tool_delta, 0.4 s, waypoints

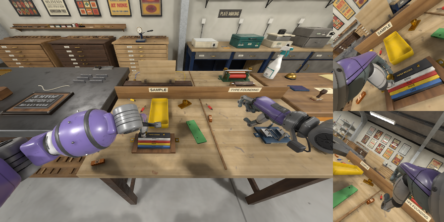R 306 311 335, -26 79 56, -33 -61 72, 28, tips 16 17 107, 16 76 108, 6 43 74, -10 40 66. L -104 418 317, -1 100 -1, 11 -1 -99, 16, tips 16 -30 124, 24 -62 125, 6 -61 125, -10 -40 64. Base. Head 0 42. Camera 1364, 0 67 74, 100 0 0

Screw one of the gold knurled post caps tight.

R500500500500500500501t500500500i500500500m500500500r500500499 L501499500500500572485t500488497i499506498m500504498r500499496 B500500500
